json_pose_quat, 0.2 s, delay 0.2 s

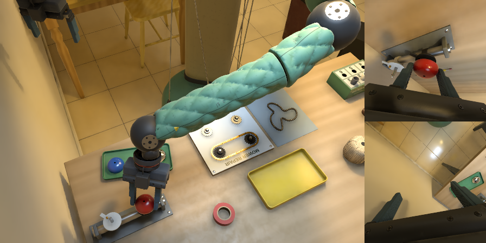R 644 -363 321, 0 0 -100, 0 100 0, 110. L 984 -36 88, 50 0 -87, 0 100 0, 54. Camera 1254 123 886, -56 -12 -82, -20 98 0
{"right": {"position": [0.644, -0.363, 0.321], "rotation": [0.001, 0.000, -1.000, -0.001], "gripper": 0.110}, "left": {"position": [0.984, -0.036, 0.088], "rotation": [0.258, 0.002, 0.966, 0.000], "gripper": 0.054}}

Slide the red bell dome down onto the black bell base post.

{"right": {"position": [0.644, -0.364, 0.320], "rotation": [0.001, 0.000, -1.000, 0.000]}, "left": {"position": [0.984, -0.037, 0.085], "rotation": [0.252, -0.003, 0.968, -0.017], "gripper": 0.044}}
